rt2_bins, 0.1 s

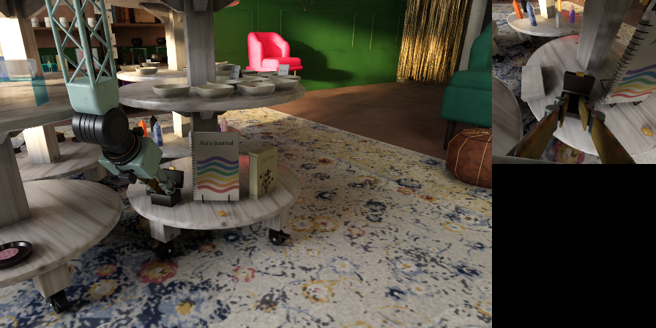R 600 749 225, 55 38 -74, 57 -82 0, 29. Base. Camera 209 -121 646, 59 72 -35, 77 -64 -1

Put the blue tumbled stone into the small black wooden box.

0 128 128 135 131 123 128 227 128 128 128
